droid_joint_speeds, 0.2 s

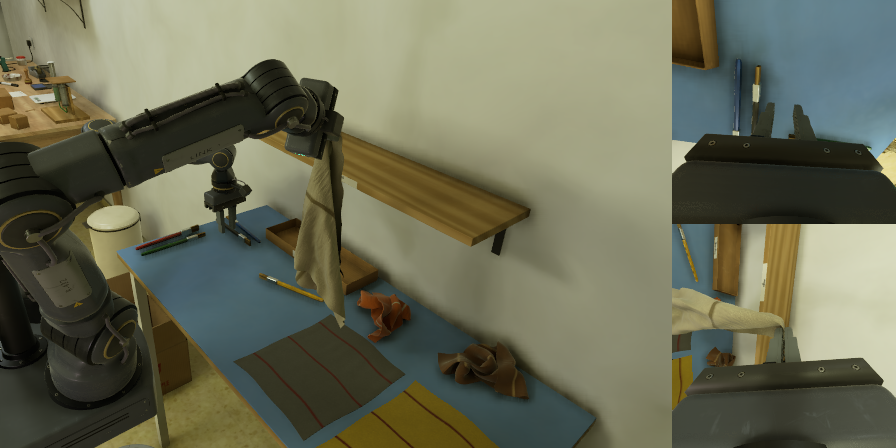R joints -26 -13 -27 85 10 53 -131, 469 -303 516, 80 38 -47, 42 20 88, 2. L joints 37 65 66 82 -77 84 -46, 551 230 64, 0 0 -100, -99 -11 0, 27. Torso joints 523. Base. Camera -74 -911 784, 60 64 -48, 75 -66 6

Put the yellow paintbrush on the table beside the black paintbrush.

[0.00, 0.01, 0.00, -0.02, 0.00, 0.01, 0.01, 1.00, -0.07, 0.00, 0.09, 0.30, 0.00, 0.04, 0.51, 0.75, -0.005, 0.000, 0.000, 0.00]
